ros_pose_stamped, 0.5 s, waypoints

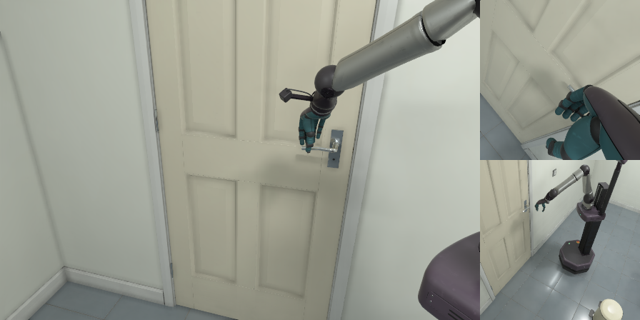R 604 46 1110, 1 -1 -100, 89 -45 2, 40, tips 15 21 124, 21 76 125, 4 78 125, -12 80 122, -27 82 109. Camera -94 657 1467, 80 -44 -41, -49 -87 0
pose: {position: {x: 0.6037, y: 0.0459, z: 1.1096}, orientation: {x: 0.851, y: 0.525, z: 0.003, w: 0.008}}
gripper: {position: 0.0403}
thumb: {thumb_x: 0.0152, thumb_y: 0.0213, thumb_z: 0.1240}
index: {index_x: 0.0210, index_y: 0.0755, index_z: 0.1255}
middle: {middle_x: 0.0041, middle_y: 0.0776, middle_z: 0.1250}
ring: {ring_x: -0.0124, ring_y: 0.0799, ring_z: 0.1218}
little: {little_x: -0.0272, little_y: 0.0823, little_z: 0.1090}

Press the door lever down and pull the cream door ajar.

pose: {position: {x: 0.7008, y: -0.0469, z: 1.0996}, orientation: {x: 0.915, y: 0.402, z: 0.006, w: 0.017}}
gripper: {position: 0.0501}
thumb: {thumb_x: 0.0151, thumb_y: 0.0136, thumb_z: 0.1244}
index: {index_x: 0.0210, index_y: 0.0790, index_z: 0.1254}
middle: {middle_x: 0.0041, middle_y: 0.0794, middle_z: 0.1257}
ring: {ring_x: -0.0125, ring_y: 0.0797, ring_z: 0.1217}
little: {little_x: -0.0272, little_y: 0.0824, little_z: 0.1090}
